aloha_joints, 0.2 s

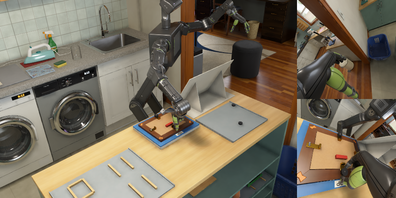R joints 79 79 -104 42 122 -106 -157, 261 -636 62, 0 0 -100, -46 89 0, 15, tips 15 26 124, 15 68 126, 6 45 71, -9 40 63, -21 39 59. L joints 75 56 -35 101 65 -102 29, 508 338 330, 0 0 -100, -100 0 0, 96, tips 15 12 123, 21 -106 124, 4 -106 125, -13 -107 122, -28 -104 102. Torso joints 464. Base. Camera 629 -1969 1061, -32 80 -50, 94 34 -6
[1.303, 0.984, -0.615, 1.763, 1.143, -1.772, 0.504, 1.00, 0.015, 0.012, 0.123, 0.021, -0.106, 0.124, 0.004, -0.106, 0.125, -0.013, -0.107, 0.122, -0.028, -0.104, 0.102, 1.381, 1.385, -1.814, 0.738, 2.122, -1.855, -2.743, 0.16, 0.015, 0.026, 0.124, 0.015, 0.068, 0.126, 0.006, 0.045, 0.071, -0.009, 0.040, 0.063, -0.021, 0.039, 0.059, 0.464, 0.000, 0.000, 0.000]

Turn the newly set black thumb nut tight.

[1.304, 0.983, -0.616, 1.760, 1.142, -1.772, 0.503, 1.00, 0.015, 0.012, 0.123, 0.021, -0.106, 0.124, 0.004, -0.106, 0.125, -0.013, -0.107, 0.122, -0.028, -0.104, 0.102, 1.380, 1.383, -1.813, 0.737, 2.122, -1.853, -2.739, 0.16, 0.015, 0.026, 0.124, 0.015, 0.067, 0.125, 0.006, 0.045, 0.072, -0.009, 0.040, 0.065, -0.021, 0.039, 0.059, 0.464, 0.000, 0.000, 0.000]
